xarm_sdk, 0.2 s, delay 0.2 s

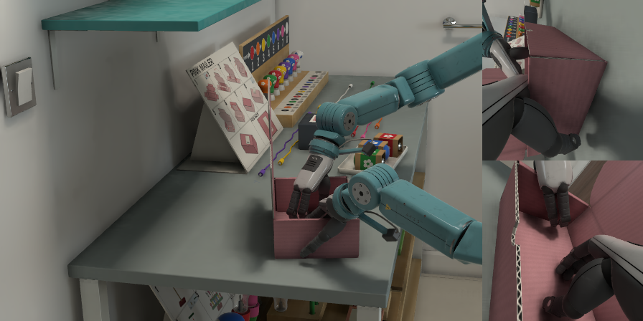R 513 -24 18, 1 0 -100, 52 85 0, 39, tips 16 19 124, 21 74 125, 4 74 125. L 507 124 27, 63 8 -77, -18 98 -4, 32, tips 15 -23 124, 21 -70 125, 4 -70 125. Base. Camera 331 1531 653, 20 -93 -30, -98 -20 -3
right.set_servo_cartesian([513.1, -23.6, 17.6, 179.8, 0.4, 148.6])
right.set_gripper_position(348)
right.move_thumb(15.6, 19.3, 124.5)
right.move_index(21.4, 73.6, 125.5)
right.move_middle(4.1, 73.7, 125.2)
left.set_servo_cartesian([507.2, 124.3, 26.5, -177.1, 39.5, -168.0])
left.set_gripper_position(286)
left.move_thumb(14.6, -23.1, 124.1)
left.move_index(21.2, -70.5, 125.5)
left.move_middle(4.5, -70.3, 125.5)
base.move(0.0, 0.0, 0.0)

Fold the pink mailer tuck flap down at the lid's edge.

right.set_servo_cartesian([511.2, -24.6, 5.0, 180.2, 0.3, 148.7])
right.set_gripper_position(174)
right.move_thumb(16.2, 27.1, 123.6)
right.move_index(22.0, 71.1, 125.6)
right.move_middle(4.1, 73.2, 125.9)
left.set_servo_cartesian([498.8, 121.7, 93.0, -176.6, 29.3, -168.9])
left.set_gripper_position(482)
left.move_thumb(14.7, -12.4, 124.0)
left.move_index(21.2, -82.1, 125.5)
left.move_middle(4.5, -81.8, 125.5)
base.move(0.1, 0.0, 0.0)
